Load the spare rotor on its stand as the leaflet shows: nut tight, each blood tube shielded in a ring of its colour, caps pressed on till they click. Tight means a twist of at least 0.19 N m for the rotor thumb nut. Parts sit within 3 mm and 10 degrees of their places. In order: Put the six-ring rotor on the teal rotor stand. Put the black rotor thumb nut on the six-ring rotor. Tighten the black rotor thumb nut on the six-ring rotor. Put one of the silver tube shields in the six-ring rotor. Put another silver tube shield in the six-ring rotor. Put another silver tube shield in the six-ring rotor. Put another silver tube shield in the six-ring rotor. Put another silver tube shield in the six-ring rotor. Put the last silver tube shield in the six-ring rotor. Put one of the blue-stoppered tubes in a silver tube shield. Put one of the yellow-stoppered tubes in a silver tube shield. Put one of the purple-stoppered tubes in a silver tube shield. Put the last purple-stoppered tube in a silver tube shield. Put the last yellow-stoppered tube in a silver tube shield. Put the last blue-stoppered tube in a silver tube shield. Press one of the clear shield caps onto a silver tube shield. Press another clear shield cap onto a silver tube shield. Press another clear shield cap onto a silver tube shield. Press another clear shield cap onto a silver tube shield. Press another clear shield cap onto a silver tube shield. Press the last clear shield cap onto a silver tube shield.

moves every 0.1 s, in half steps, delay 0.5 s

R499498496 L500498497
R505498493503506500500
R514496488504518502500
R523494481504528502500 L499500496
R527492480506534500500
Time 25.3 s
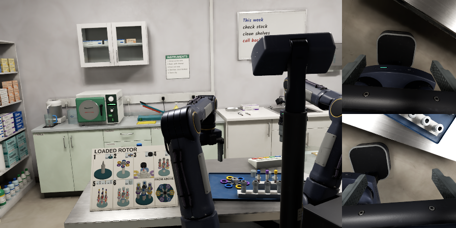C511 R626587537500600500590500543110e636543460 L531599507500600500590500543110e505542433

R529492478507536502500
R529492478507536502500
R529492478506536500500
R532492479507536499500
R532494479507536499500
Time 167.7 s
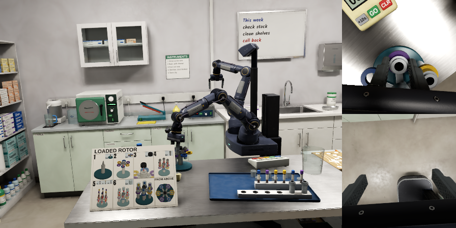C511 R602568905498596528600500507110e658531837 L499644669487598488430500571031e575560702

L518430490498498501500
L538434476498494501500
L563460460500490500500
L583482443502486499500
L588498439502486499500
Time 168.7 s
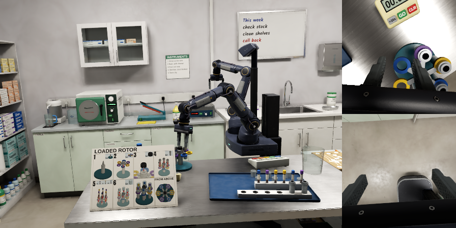C511 R602568905498596528600500507110e658531837 L513629658488598487424500565044e586550700

L592502438500486500500
L590504440500484500500
L593504437500484500500
L590504440500486500500
L592504438500484500500
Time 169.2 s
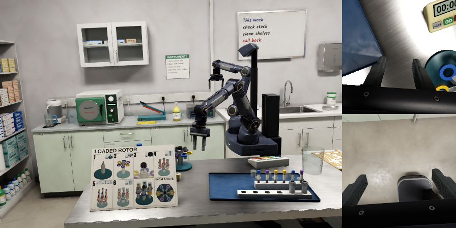C511 R602568905498596528600500507110e658531837 L538631641491598485416500554044e599544695

L592504438500484500500
L592502438499486498500
L590502440499486498500
L592504438500484500500
L592504438500484500500
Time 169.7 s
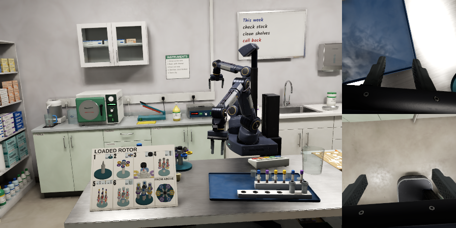C511 R602568905498596528600500507110e658531837 L562632624493599485409500542044e609542691

L590504440500486500500
L592504438500486500500
L592504438500484500500
L592504438499484498500
L592504438497486500500
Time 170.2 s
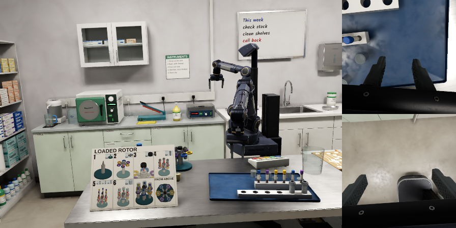C511 R602568905498596528600500507110e658531837 L586633607495599484404500528044e613544685

L589504438498486501500
L593504437500484500500
L589504441500486500500
L589504441499486498500
L577510448497486500500
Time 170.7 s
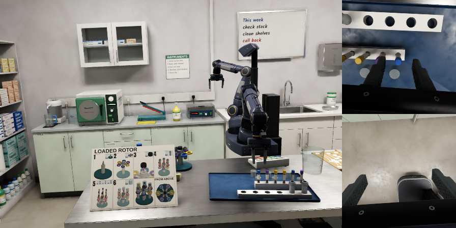C511 R602568905498596528600500507110e658531837 L610635590498599483401500514044e616551675

L562520458498488501500
L541526474
L521528488499498498500
L506520498499498498500
hold
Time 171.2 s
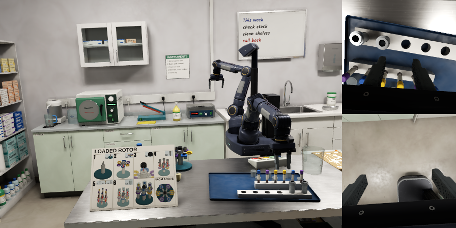C511 R602568905498596528600500507110e658531837 L634636573500599483400500501044e624566661

hold
hold
hold
hold
L498498504
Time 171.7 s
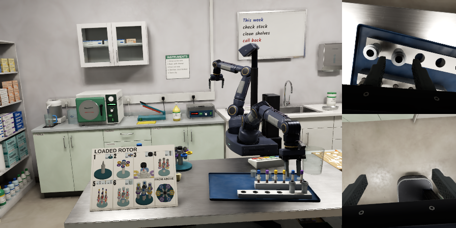C511 R602568905498596528600500507110e658531837 L642643568501599483400500496044e630576655

hold
L498498504
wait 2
L501510502
L501526502
L501536504
L500536503
